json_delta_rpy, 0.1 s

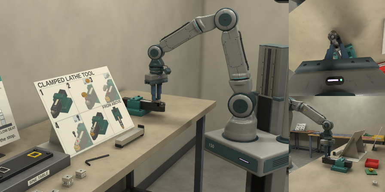R 314 -317 944, -1 0 -100, 99 14 -1, 22. Base. Camera 1290 1109 1388, -52 -82 -25, -84 54 0

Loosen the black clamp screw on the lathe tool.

{"arm": {"position": {"x": -0.1, "y": 0.0, "z": 1.2}, "rotation": {"roll": 0.0, "pitch": 0.0, "yaw": -1.0}}}
